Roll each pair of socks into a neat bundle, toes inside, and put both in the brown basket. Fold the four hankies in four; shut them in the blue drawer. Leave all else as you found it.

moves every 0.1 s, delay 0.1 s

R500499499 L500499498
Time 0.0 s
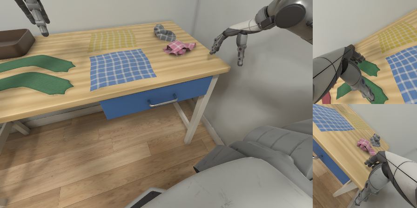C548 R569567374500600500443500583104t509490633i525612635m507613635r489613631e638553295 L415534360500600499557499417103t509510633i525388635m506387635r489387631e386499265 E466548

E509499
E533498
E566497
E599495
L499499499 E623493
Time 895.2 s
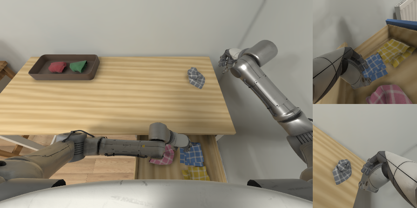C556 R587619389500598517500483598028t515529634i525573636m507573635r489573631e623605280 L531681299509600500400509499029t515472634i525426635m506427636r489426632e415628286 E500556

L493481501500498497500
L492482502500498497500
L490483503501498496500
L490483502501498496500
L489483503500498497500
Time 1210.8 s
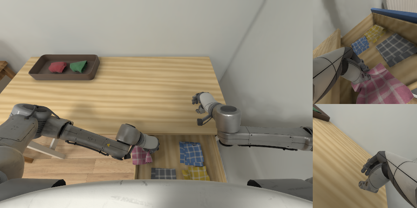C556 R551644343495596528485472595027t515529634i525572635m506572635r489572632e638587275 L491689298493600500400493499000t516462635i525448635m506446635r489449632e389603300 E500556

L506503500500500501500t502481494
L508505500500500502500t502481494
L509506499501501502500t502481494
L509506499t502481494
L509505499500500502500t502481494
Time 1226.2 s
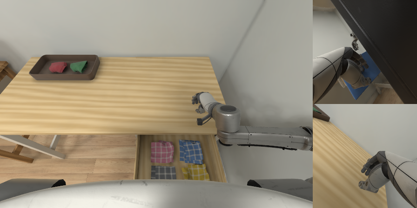C555 R551644344495596528485472595027t515529634i525572635m506572635r489572632e638587276 L480700234552567553453574453028t515472634i525427635m506427635r489428631e406612170 E500556

L499500507
L499500507
L499500507r499498501
L499500507
L499500507
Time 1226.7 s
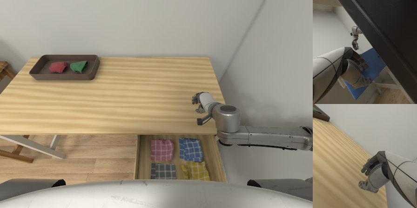C555 R551644344495596528485472595027t515529634i525572635m506572635r489572632e638587276 L480700237552567553453574453028t515472634i525427635m506427635r489427631e406613171 E500556

L499500507r499498500
L499500507
L499500507
L500499507
L500499507
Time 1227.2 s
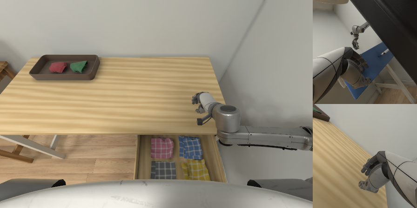C555 R551644344495596528485472595027t515529634i525572635m506572635r489572632e638587276 L480700240552567553452574452028t515472634i525427635m506427635r489427631e406614172 E500556

L499499507
L499500507
L499500507r499497501
L499500507
L499500507
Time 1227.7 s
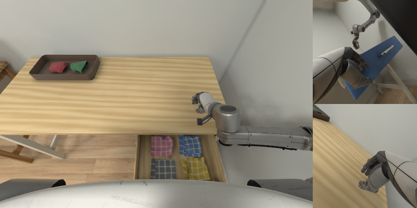C555 R551644344495596528485472595027t515529634i525572635m506572635r489572632e638587276 L480700243552567553453574452028t515472634i525427635m506427635r489427631e406615173 E500556

L499500507
L500500507
L500499507
L499499507
L499500506
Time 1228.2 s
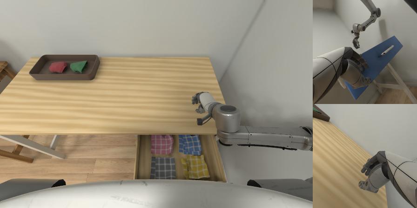C555 R551644344495596528485472595027t515529634i525572635m506572635r489572632e638587276 L480700246552567553453574452028t515472634i525427635m506427635r488427631e405616174 E500556

L499500504
hold
hold
L499500504
L499500507r500497501
L499500511
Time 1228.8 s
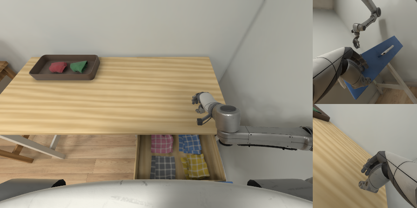C555 R551644344495596528485472595027t515529634i525572635m506572635r489572632e638587276 L480700247552567553453574453028t515472634i525427635m506427635r488427631e405617175 E500556

L500499514
L500499515
L500500515r499497500
L500500515
L500500515
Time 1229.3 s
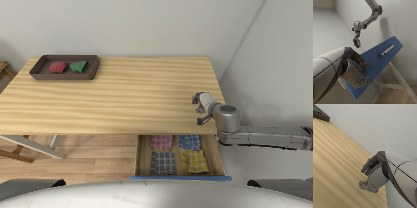C555 R551644344495596528485472595027t515529634i525572635m506572635r489572632e638587276 L480700254552567553453574452028t515472634i525427635m506427635r489427631e405619178 E500556

L499499515
L499499515
L499499515
L500499514
L500500515
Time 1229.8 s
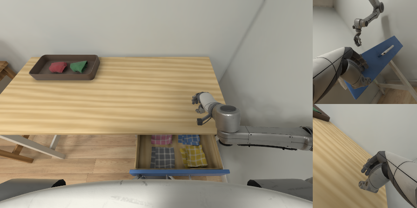C555 R551644344495596528485472595027t515529634i525572635m506572635r489572632e638587276 L480700261552567553453574452028t515472634i525427635m506427635r489427631e404621182 E500556

L499500515r499496501
L499499515
L499499515
L499499515
L499499514
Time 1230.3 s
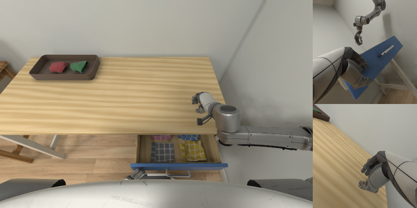C555 R551644344495596528485472595027t515529634i525572635m506572635r489572632e638587276 L480700269552567553453574452028t515472634i525427635m506427635r489427631e404624186 E500556

L499499515
L499499515
L499500515
L500500514
L500499515
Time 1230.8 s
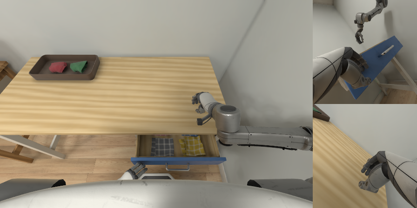C555 R551644344495596528485472595027t515529634i525572635m506572635r489572632e638587276 L480700276552567553453574452028t515472634i525427635m506427635r489426631e404626190 E500556

L499499515
L499499514
L500499514
L500499515
L499499514r499497501
